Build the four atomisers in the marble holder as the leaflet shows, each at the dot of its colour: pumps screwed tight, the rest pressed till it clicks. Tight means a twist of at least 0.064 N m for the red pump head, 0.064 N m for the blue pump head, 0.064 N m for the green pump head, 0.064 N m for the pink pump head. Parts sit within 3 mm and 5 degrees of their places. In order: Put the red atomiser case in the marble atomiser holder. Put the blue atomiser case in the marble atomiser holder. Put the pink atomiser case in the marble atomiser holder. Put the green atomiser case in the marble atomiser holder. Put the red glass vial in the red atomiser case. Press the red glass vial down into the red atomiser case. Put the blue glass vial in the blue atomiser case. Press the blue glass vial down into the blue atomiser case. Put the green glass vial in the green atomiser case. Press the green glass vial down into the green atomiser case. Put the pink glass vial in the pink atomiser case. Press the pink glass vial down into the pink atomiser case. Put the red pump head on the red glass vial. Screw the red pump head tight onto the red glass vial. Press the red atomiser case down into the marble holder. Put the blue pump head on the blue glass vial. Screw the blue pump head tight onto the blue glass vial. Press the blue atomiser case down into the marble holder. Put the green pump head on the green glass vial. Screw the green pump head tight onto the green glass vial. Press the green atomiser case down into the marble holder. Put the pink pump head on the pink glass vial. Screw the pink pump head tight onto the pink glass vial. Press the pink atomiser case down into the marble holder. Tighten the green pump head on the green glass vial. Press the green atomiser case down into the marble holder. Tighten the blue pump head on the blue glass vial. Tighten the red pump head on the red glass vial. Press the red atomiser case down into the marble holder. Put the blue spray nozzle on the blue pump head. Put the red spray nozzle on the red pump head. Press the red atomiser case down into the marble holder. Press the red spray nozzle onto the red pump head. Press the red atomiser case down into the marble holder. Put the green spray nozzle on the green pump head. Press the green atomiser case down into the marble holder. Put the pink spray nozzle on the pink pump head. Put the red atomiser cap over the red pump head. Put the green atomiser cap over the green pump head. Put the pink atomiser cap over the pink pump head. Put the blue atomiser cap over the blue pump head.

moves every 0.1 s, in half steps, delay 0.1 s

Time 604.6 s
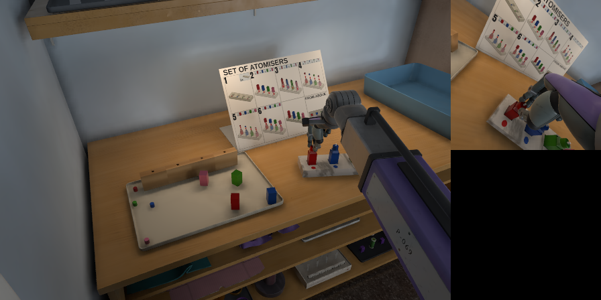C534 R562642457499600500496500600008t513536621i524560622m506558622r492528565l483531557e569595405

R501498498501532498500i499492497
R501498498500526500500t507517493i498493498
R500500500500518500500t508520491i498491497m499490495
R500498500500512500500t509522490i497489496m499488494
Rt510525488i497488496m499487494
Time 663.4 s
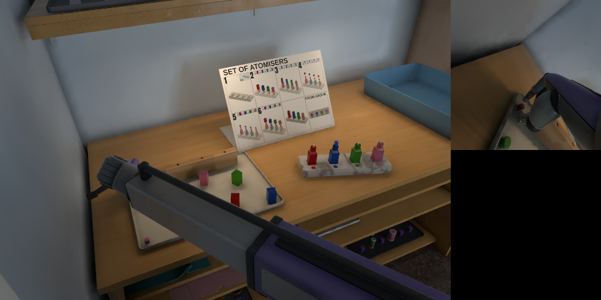C534 R419659438516595527458482589007t515529622i515567623m506536587r491532578l481532570e446615386

R504476501
R504456501
R502444499
R502448499
R502462501
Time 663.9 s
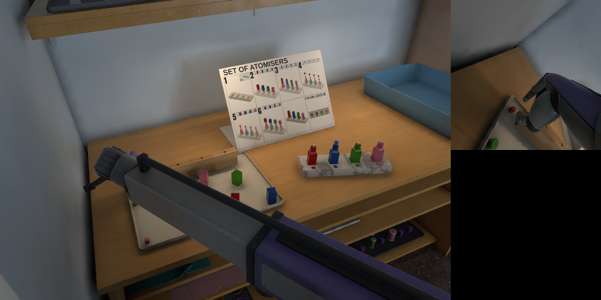C534 R419651439516595527458482589008t515528622i515567623m506536587r491532578l481532570e446609387

R502478501
hold
hold
hold
R502512501
R502526501
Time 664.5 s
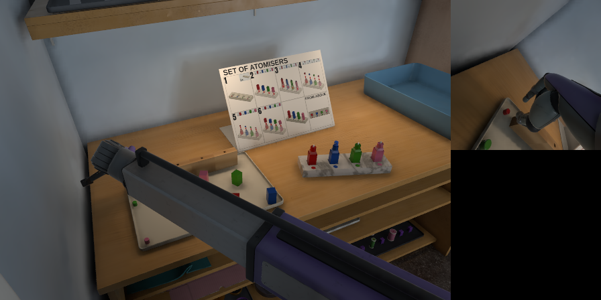C534 R419648439516595527458482589008t515528622i515567623m506536587r491532578l481532570e446605387

R502536499
R502536499
R502532499
R502528501
R504520501
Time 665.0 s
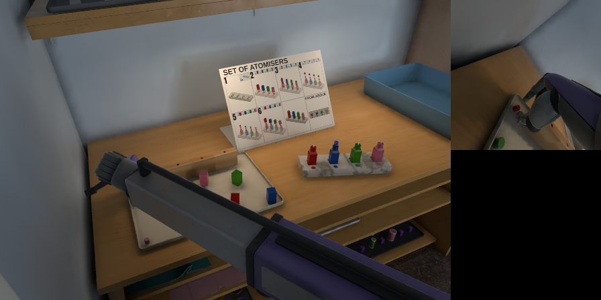C534 R419657438516595527458482589008t515528622i515567623m506536587r491532578l481532570e446612386

R504516499498500501500
hold
hold
R502502501
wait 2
R502488501
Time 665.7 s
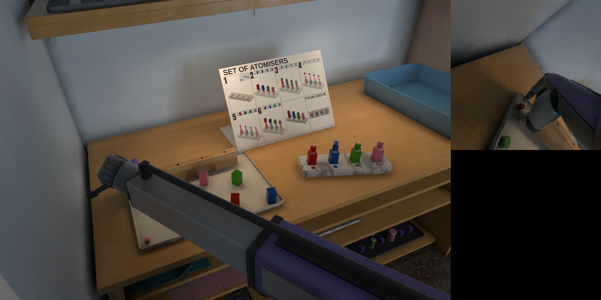C534 R419659438516595525458483589007t514529622i515567623m506536587r491532578l481532570e446614387

R502474501
R502454501
R502446501
R502448501
R502462501
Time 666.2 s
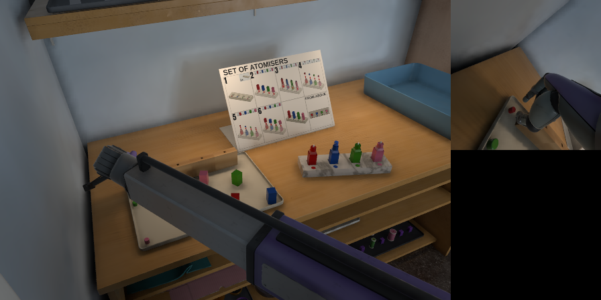C534 R419652439516595526458483589008t515529622i515567623m506536587r491532578l481532570e446608387

hold
R502490501
hold
hold
R502484499t500501500
R502472501500498500500t500502499i500501500l501500500
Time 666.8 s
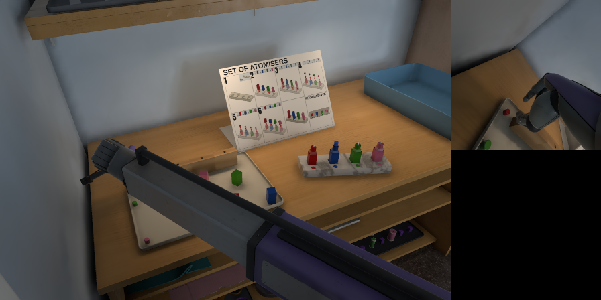C534 R419648439516595525458483589008t515529622i515567623m506536587r491532578l481532570e446604387

R502472501495490496500t500507498i500497499m500499497r500499497l501499498
R504486501488482492500t500501500i500501500m500500499r500499500l501500500
R504494501484476489500t500499501i500500501m500501500r500500501
R502500501483476489500i500503501m500500501r500500501
R502514501486480492500i500499500m500500501
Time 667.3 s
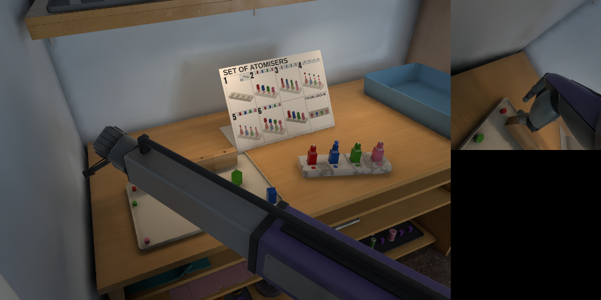C534 R419644439519596521447492584006t515531622i516567623m506536586r491531578l482532570e447599390

R501530502489486495500t500503499i500498500r500500499
R504538501t500499500i500499500l500500501
R502536501
R502520499
hold
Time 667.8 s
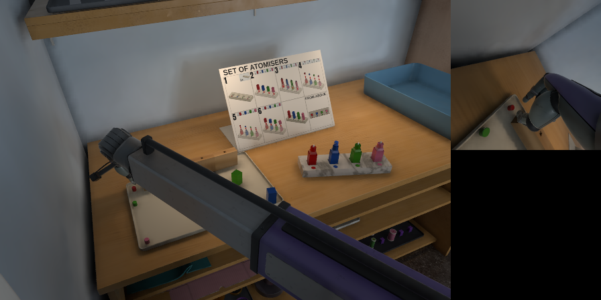C534 R419651439521596516440500580006t515530622i516566623m506536587r491531578l482532570e448602394

hold
R502510499
R502524499498498499500
R502530499
R502526501
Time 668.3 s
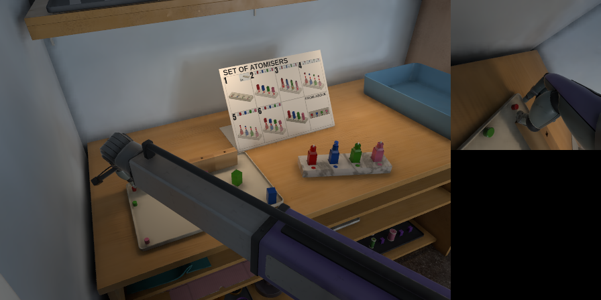C534 R419655439521597516440500580007t515530622i516566623m506536587r491531578l481532570e448605394

R501518498
R502514499
R502508499
hold
hold
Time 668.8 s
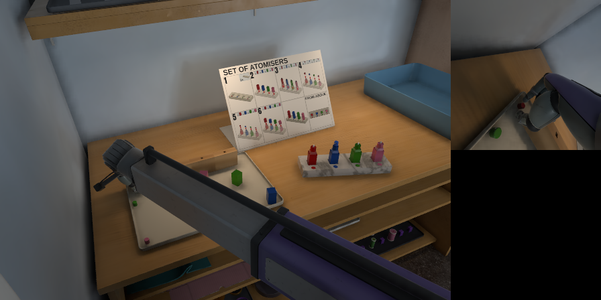C534 R419659438521597516440500580007t515530622i516566623m506536587r491531578l481532570e448610394

hold
Rt500503500i500496499
Rt500505500i500495499
Rt500505500i500497500
Rt500505500i500502500
Rt500504500i500502500
Rt500504500i500498500
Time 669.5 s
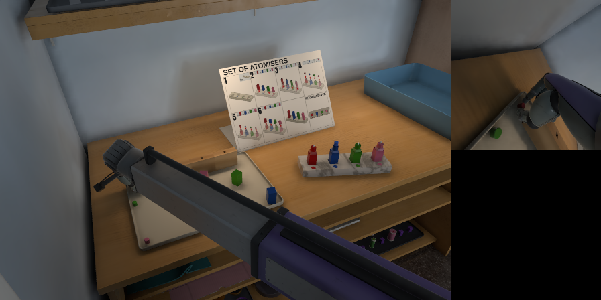C534 R419659438521597516440500580000t515535622i516563622m506536587r491531578l481532570e448610395

Rt500504500i500499500
Rt500505500i500501500
Rt500503498i500501500m500500499l501500500
Rt500503498i500499500m500498496r500499496l501500497
Rt500504498i500496499l502499496
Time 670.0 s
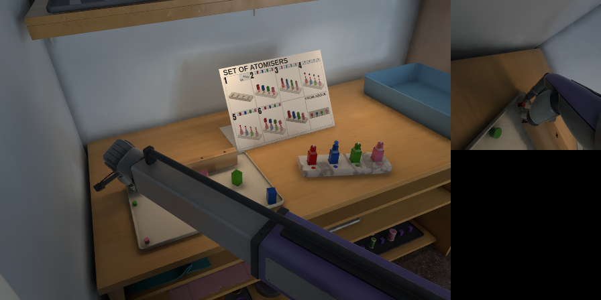C534 R419659438521597516440500580000t515539622i516565623m506536587r491531578l482532570e448610395

Ri500495499m500498496r500499496
Rm500498496r500499496l501500497
Rm501499496r500499496
Rm501499496l501500498
Rr500500497
hold
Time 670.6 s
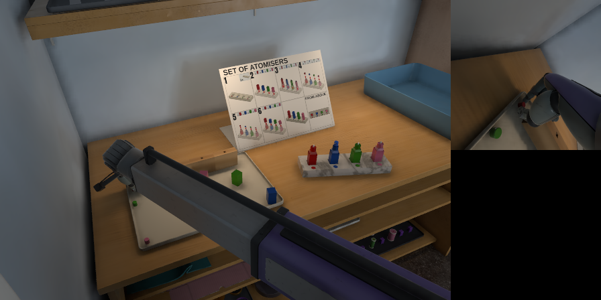C534 R419659438521597516440500580000t515539622i516563622m507534580r492530572l483531564e448610395

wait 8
R512490489t500505499m500499498r500500498l501500500
R524482476r500500497
R537482459l501500499
R544488448i501496499m500499498
R544496450
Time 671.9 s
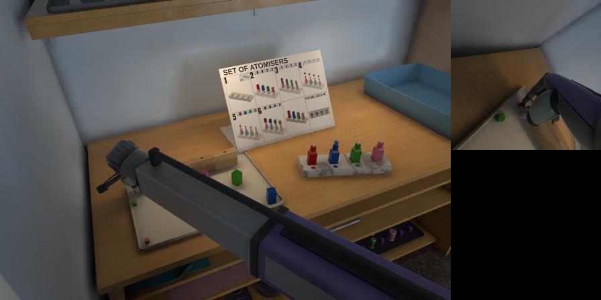C534 R424657433521597516439500580000t515539622i516564622m507534579r492530570l483531562e452608391

R539502459i501495499m500499497r500500498
R529506471t501506498
R518508480r500500498
R509504490r499500497l501500500
R506502495m500500498
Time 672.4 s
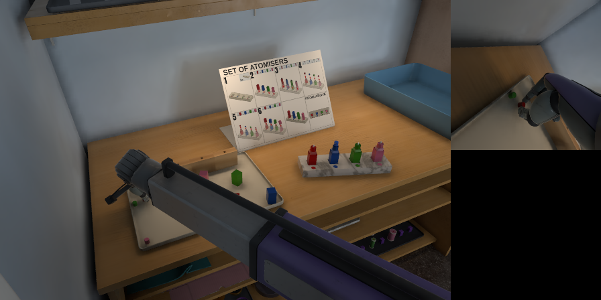C534 R431659425521597516439500580000t515539622i516563622m507533577r492530569l483531562e460609382

Rl501500500
Rl501500500
Rt501506498
R502498501
R502500501
R502502501
R502502501
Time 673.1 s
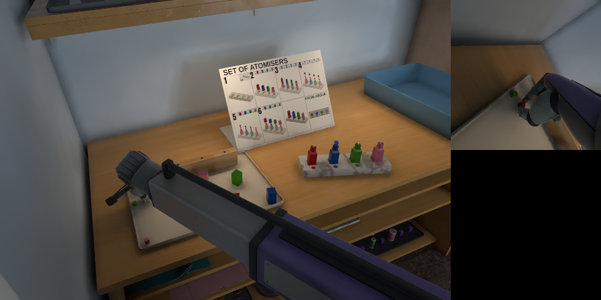C534 R431659425521597516440500580000t515539622i516563622m507533575r492529568l483531561e460610381

R502502499
R502502499
R502498501
R502496501
hold
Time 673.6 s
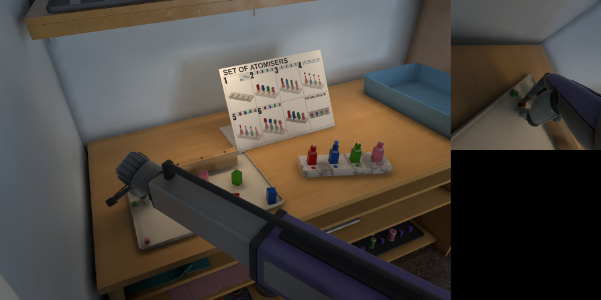C534 R431660425521597516440500580000t515539622i516563622m507533575r492529568l483531561e460610381

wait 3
Rt501505498m500499499r500500498l501500500
Rt500502500i500498500m500500499r500500499l501500500
Rt500499500i500501500m500500501r500500501l500500501
Rm500500501r500500501l500500501
Rt500499500i500501500
Rt500499500i500501500r500500499
Rt500498500i500502500
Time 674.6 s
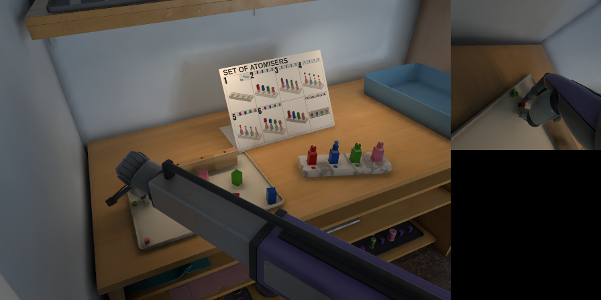C534 R431660425521597516440500580000t515538622i516565623m507533576r492529569l482530561e460610381

Rt500496500i500504500
Rt501494500i500505500m500501503r500501503l500500502
Rt500491500i499505500m500502505l500501504
Rt500492500m499503505l500501505
Rm500501503r499501503l500501505
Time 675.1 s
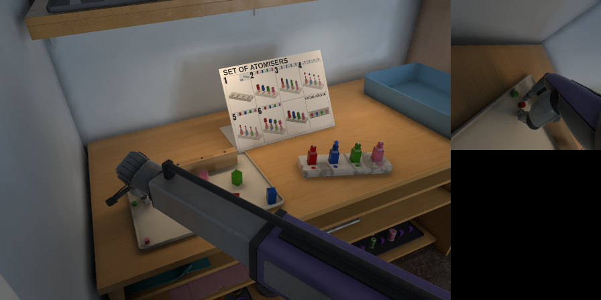C534 R431660425521597516440500580005t515532622i516570623m507534578r492530571l482530563e460610381

Ri500500501m500501503r499501503l500502504
R502484499i500499500r499501503l500501502
R502468499i500497500m500501503r500501503l500501502
R502446499r500500502
R502432501m499500502l500500502
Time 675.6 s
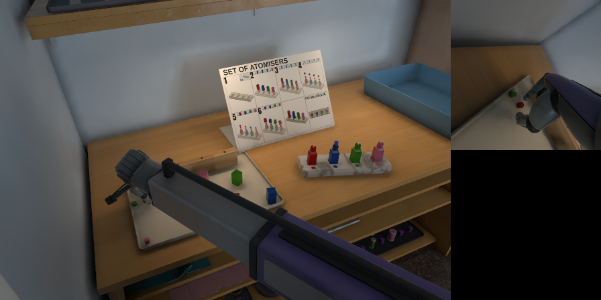C534 R431657425521597516440500580012t515527622i515570623m507536583r491531576l482532568e460608381

R504434501m499500503r500500501l501500503
R504448501m500500502l500500501
R502470499l501500501
R502484499
hold
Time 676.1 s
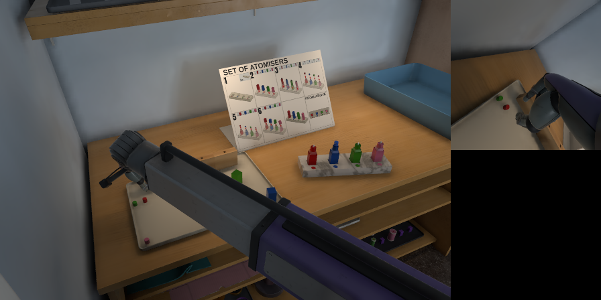C534 R431645425521597515440500580011t515527622i515569623m506536586r491532578l482532570e460597381

hold
R502498501
Ri500501500
Rt500494501i501508500m499504508
Rt500481502i502520499m498515523
Rt500471501i505528498m498543535
Rt500470499i508527496m500559528
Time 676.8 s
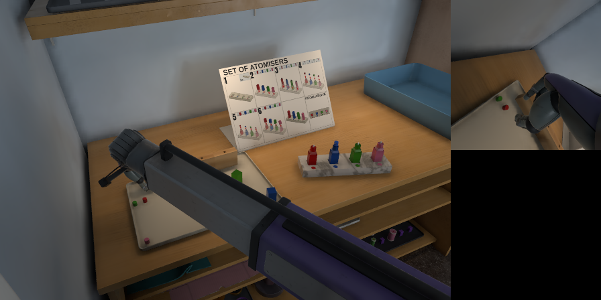C534 R431644425521597516440500580023t515520623i516577623m506541596r491532578l482532570e460597381

Ri506517497m502551514
Rm502531501
Ri501502499
hold
R502498501499504502500t500502500i501498501m500497500
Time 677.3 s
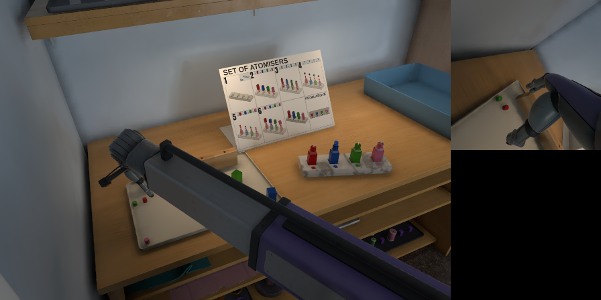C534 R431644425521597516440500580093t515491622i523603619m506604623r491532578l482532570e460597381

R502498501499508504500t500506500i500495502m500493500
R501502502498516506500t500509500i500492503m500490500
R502506501497526510500t500510499i500491502m500489500
R502512501497532512500t500510499i500490502m500489500
R504514501498536514500t500510500i500490502m500489500
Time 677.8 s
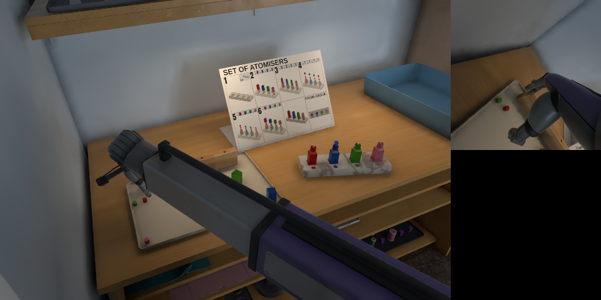C534 R431645425519597512448499585081t515499622i524596621m506595623r491532578l482532570e459598382

R504514501499536512500t500511500i500491501m500489500
R504514501496538513500t500509500i500490500m500489500
R502514501496536513500t500507500i500490500m500489500
R504514501496536513500t500505500i500490500m500489500
R504514501497536512500t500506500i500490500m500489500
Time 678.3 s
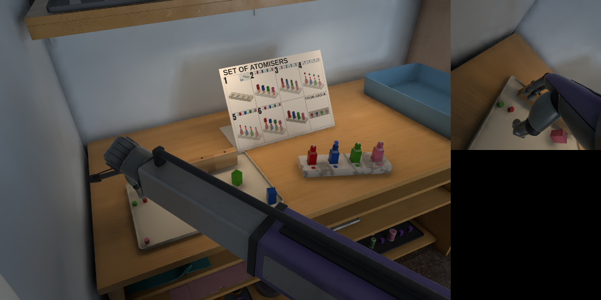C534 R431649425510599505476498597050t515513622i524580623m506577623r491532578l482532570e456601381

R504512501497536512500t500507500i500489500m500495500
R504512501497534512500t500508500i500494500m500495500
R504510499497528510500t500507500i500494500
R504506499498520508500t500508500i500497500
Rt500504500
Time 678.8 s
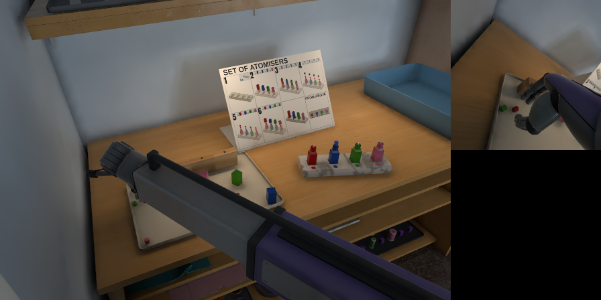C534 R431653425501600500505500600029t515523622i524567623m506566623r491532578l482532570e453604382

Rt500505500
Rt500503499i500498499m500497499r500499499
R502498501t500501500i500500499m500499500r500499500
Rt500501500i500501500
R502506501m500501500
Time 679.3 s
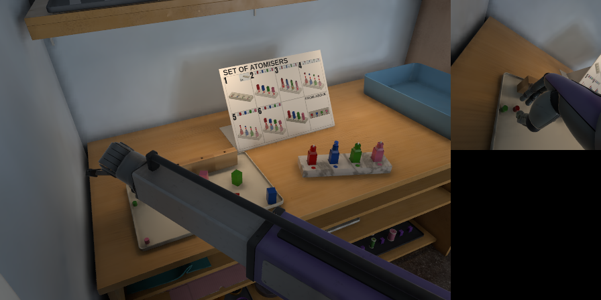C534 R431653425500600500509500600019t515530622i524564622m506564622r491531578l482532570e453604382

R500516500m500501500r500500499
R500524500
R500522500
R502518501
R502514501
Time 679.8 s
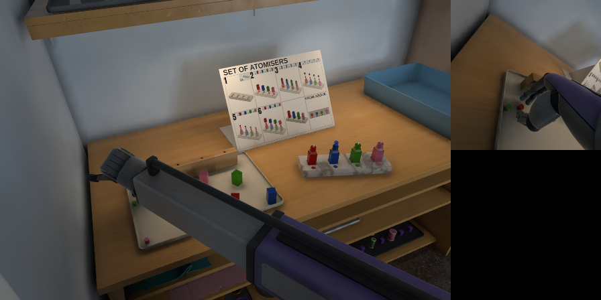C534 R430658426500600500509500600021t515530622i524566623m506565623r491531578l482532570e452608382

R504508499501502498500
hold
R502498499500500500500
hold
hold
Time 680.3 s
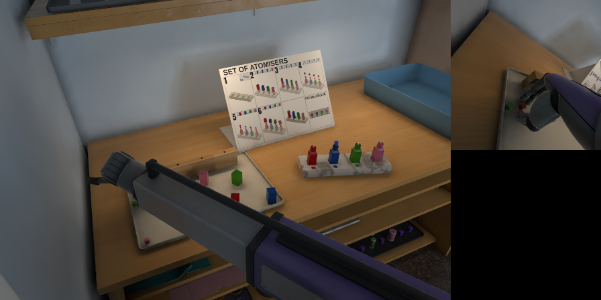C534 R430660426500600500509500600020t515530622i524566623m506565623r491531578l482532570e452610382

Rt500503500i500497500m500498500
Rt500505500i500495499m500496500
Ri500495499m500495500
Rt500505500i500496499m500495500
Rt500504500i500499500m500495500
Rt500504500
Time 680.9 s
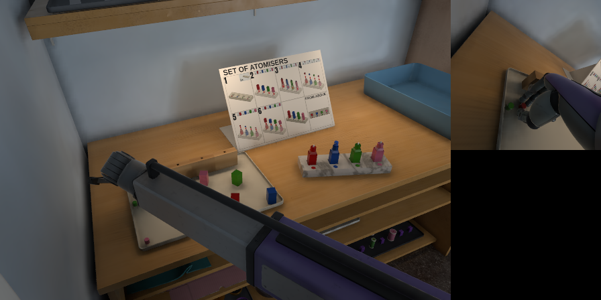C534 R430660426500600500509500600011t515535622i524560622m506560623r492531578l482532570e452610382

hold
Rt500499500i500499500m500501500
hold
hold
Rt500501500m500499500
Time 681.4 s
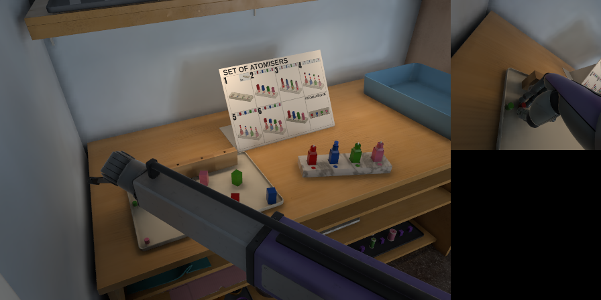C534 R430660426500600500509500600008t515536622i524560622m506559623r491531578l482532570e452610382

Rt500508497i499497499m500496498r500500499
Rt501515494i499494498m500492496r500499496l501500497
Rt502520491i498491497m499490495l501499496
Rt502518492m499491496r500499496l502499496
Rt502517493r500499496l502499496
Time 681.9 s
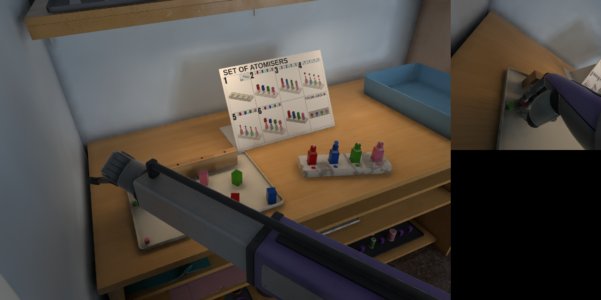C534 R430660426500600500509500600004t515539621i524559622m506557622r492530576l483532567e452610382

Ri498489497m500495498r500499496l501500496
Rt502514494i498487496m500499500r500499496l501499496
Ri498486496r500499496l501499496
Rt501512495i498488497l501500497
Rt501505498i499495499m500499499r500500499l500501500
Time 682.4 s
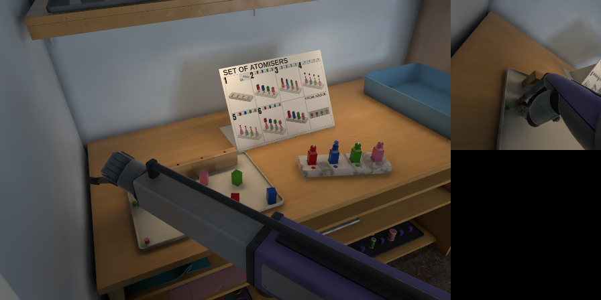C534 R430660426500600500509500600000t515541620i524560622m505553621r492529571l484530561e452610382

Rt501500500i499501500m500500499r500501502l500500502
Rt501500500i499502500
Rt500500499m500501500l500500502
Rt499499500i500501500m500502501
Rt499498500i500502500m500503501
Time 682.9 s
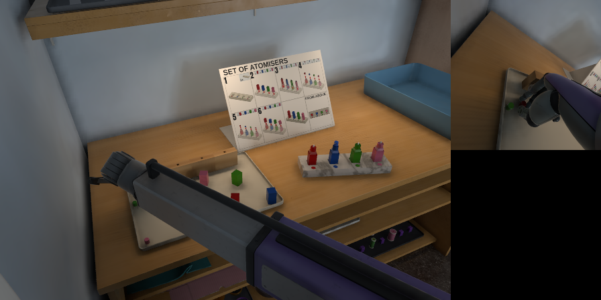C534 R430660426500600500509500600004t516540621i524563623m505554620r492530572l484530562e452610382

Rt499493500i500505500m500509501r500500501l500501502
Rt500492501i500506500m501511502r500501503l499501504
Ri500504500m501508501l499501505
Rt500496501i500501500m501503501r499501503l499501504
Ri500498500r499501503
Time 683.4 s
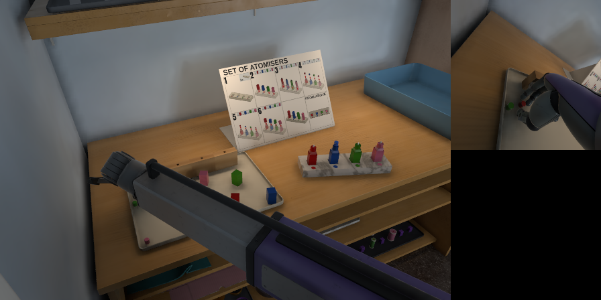C534 R430660426500600500509500600018t515533621i524569623m506563622r492530574l483531565e452610382

Ri500497500l500501502
Ri500497500l500501502
Rl500501502
hold
R502496501i500499500
R499494504t500499500l500500501
R496494505
hold
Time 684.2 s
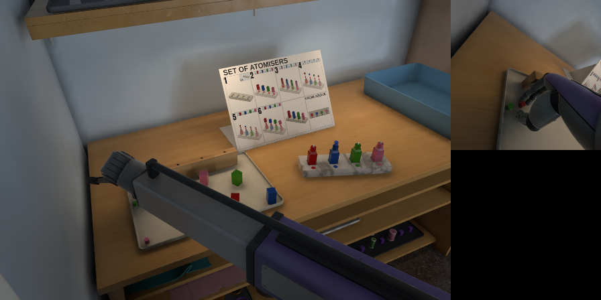C534 R430660426500600500509500600020t515531622i524565623m506565623r491532578l482533569e452609383

R500496500l500500501
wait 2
Rt500501500m500499500
Rt500504500i500496500m500496500
Rt500505500m500495500
Rt500505500i500496499m500495500
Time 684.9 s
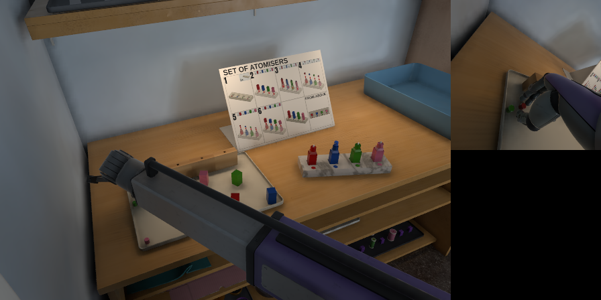C534 R430659426500600500509500600016t515532622i524563623m506562623r491532578l482532570e451609383

Rt500504500i500496499m500495500
Rt500504500
Ri500499500
Rt500499500
hold
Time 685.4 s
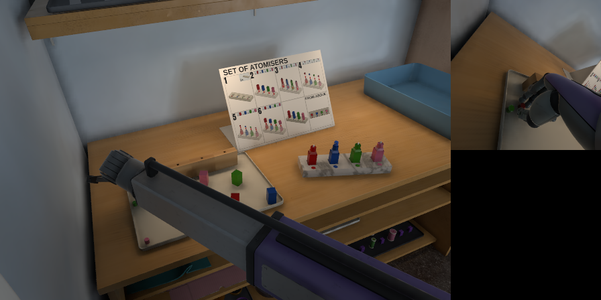C534 R430659426500600500509500600007t515536622i524560622m506557623r491532578l482532570e451609383

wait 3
Ri500499500
hold
Ri500498500
Rt500507498i499499500m500497499
Rt501514495i499495499m500493497r500499496l501499498
Rt502520492i498492498m499491496l502499496
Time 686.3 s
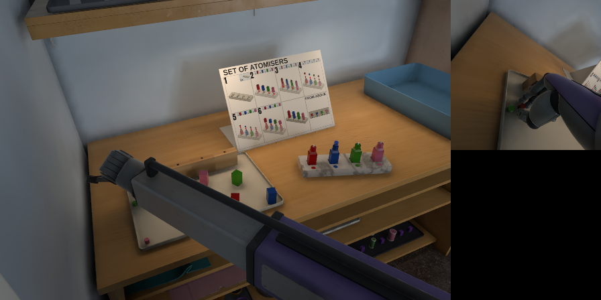C534 R430659426500600500509500600007t515535622i524558622m506556623r491532578l482532570e451609383

Rt502516493r500499496
Rt502515494i498492497r500499496l502500496
Rt502513495i499493498m500495498r500499496l501499496
Ri498490497m500499500r500499496l501499496
Rt502514495i497486496m500499500r500499496l501499496
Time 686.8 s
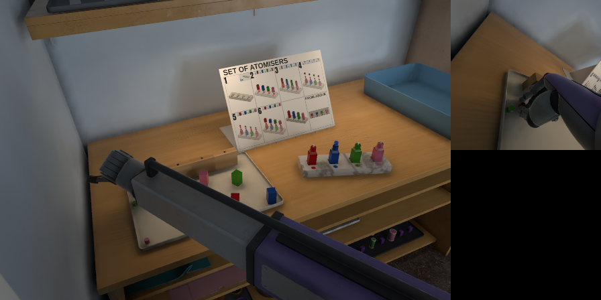C534 R430659426500600500509500600000t515540621i524560622m505550620r491530574l483531564e451609383

Rt502514494m500498499r500499496l501500496
R502490501t501511496i498490498m500499500r500499496
R502470501t501508497i499493498m501502501r500499496l500500498
R504442499t501506498i499494499m501503502r500500496l500500498
R504412499t501504499i498495499m501504502r500500496
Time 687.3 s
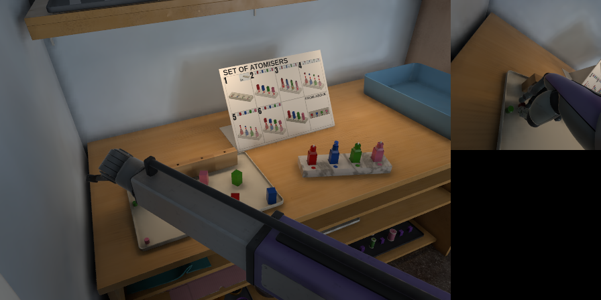C534 R429658426500600500509500600000t515540621i524559622m505550621r492528568l484530558e451608383

R516398503t500502499i498496499m500504502l500501501
R545406511t500501499i499496499r500501499l500501504
R577422516500498500500i499497499m500504501r500501502l500500506
R598444521i499496499r500501503l500500506
R610458522500496500500t500504499i499495499
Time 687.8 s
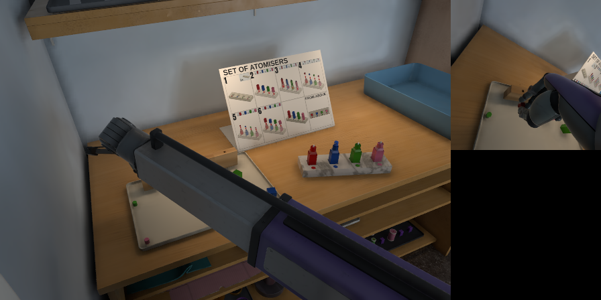C534 R437637428500600500509500600002t515538621i524560622m506552622r492529567l483531559e458590384

R614470523t500506498i498490497m501502501r500500499l501500501
R616476524t501510496i497487496m500499500r500500496l501500498
R615480526500498500500t501509497i497489497l501500497
R617484526t501510496i497488496r500499496
R618486524500498500500t502512495i497487496r500500496l501500498
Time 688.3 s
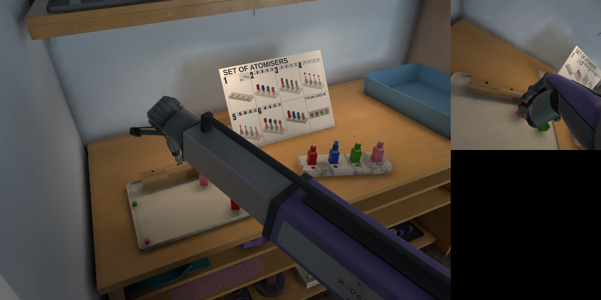C534 R461630433500600500507500600001t515540621i524559622m506551621r492529568l483531560e483584388

R618492524501498498500t502510496i498491497r500500496
R618494524501498498500t502509497m501502501
R618496524500498500500t501508497
R616498524500498500500t502512496i497485496m501500500
R618498524500498500500t502514494i497484495m500498499
